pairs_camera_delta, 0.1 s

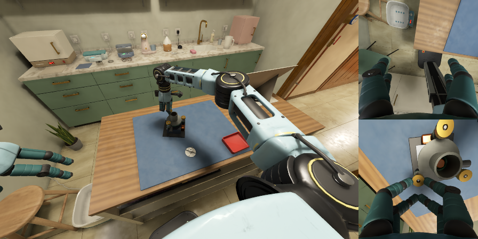R -73 -56 692, 0 69 72, -14 72 -68, 17, tips 19 -16 130, 19 17 131, -19 6 127, -19 -6 127. L -329 139 265, 0 69 73, 88 -34 33, 112, tips 19 66 131, 19 -66 131, -19 -66 131, -19 66 131. Base. Head -28 47. Camera 584, 0 -69 -73

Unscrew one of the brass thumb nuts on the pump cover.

R: position x=+2 y=-2 z=+2 rotation rx=+0.4 ry=+4.7 rz=+4.9 grip=-1 thumb thumb_x=+0 thumb_y=-1 thumb_z=+0 index index_x=+0 index_y=+2 index_z=+0 middle middle_x=+0 middle_y=+1 middle_z=+0 ring ring_x=+0 ring_y=-2 ring_z=+0 | L: position x=+0 y=+0 z=+0 | base forward=+0 left=+0 turn_left=+0.0 | head pan=+0.2 tilt=+0.0
